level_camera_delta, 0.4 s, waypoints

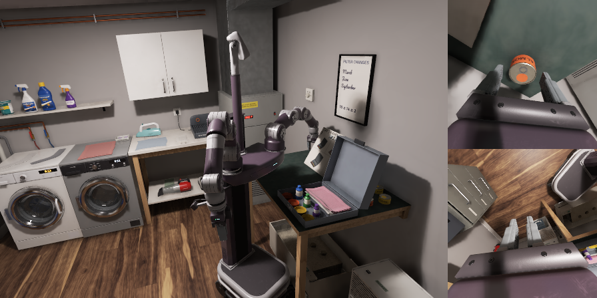R -53 660 793, 9 100 0, 5 0 100, 20. L 663 817 1923, 13 99 12, -69 0 72, 78. Base. Camera 1724, -3 37 93, 100 8 0

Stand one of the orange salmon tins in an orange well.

R500500500500500500500 L500512502501500500500 B500500499
